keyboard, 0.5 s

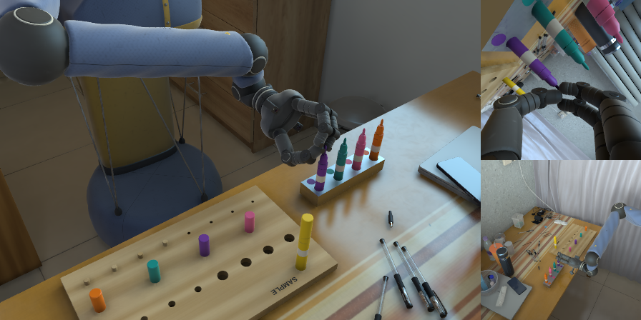R 163 547 697, 54 2 -84, 59 -73 36, 0, tips 0 -9 158, 15 6 160, -15 5 159. Base. Camera 686, 0 64 77, 100 0 0

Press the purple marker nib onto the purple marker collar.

> a1 f6
